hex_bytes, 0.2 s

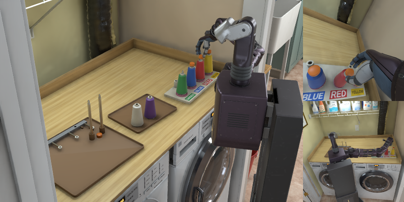R 250 890 1921, -18 97 -16, -47 6 88, 32, tips 13 17 104, 20 62 105, 5 61 105, -8 34 56, -18 33 50. Base. Camera 1054, 0 52 85, 100 0 0

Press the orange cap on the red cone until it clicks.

81A7FF7F079F6817DE9B7800800800800800800800800800800800800800800800800800800
